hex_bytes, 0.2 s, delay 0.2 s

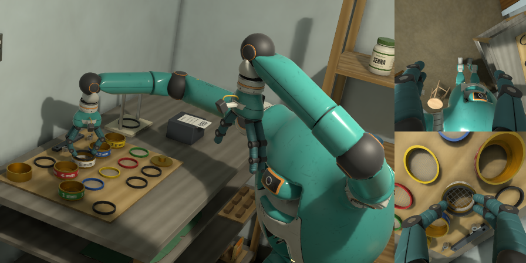R -234 914 1882, -1 100 1, -93 0 -36, 47, tips 0 -33 145, 12 32 146, -12 32 146. L 179 570 1275, 0 100 0, -54 0 84, 126, tips 0 75 145, 12 -74 147, -12 -74 147. Base. Camera 1774, 6 39 92, 99 -15 0

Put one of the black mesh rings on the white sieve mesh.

80280D80D800800800A4180079C81080085280A800848818800800800800800800000800800800800800800800800800800800800
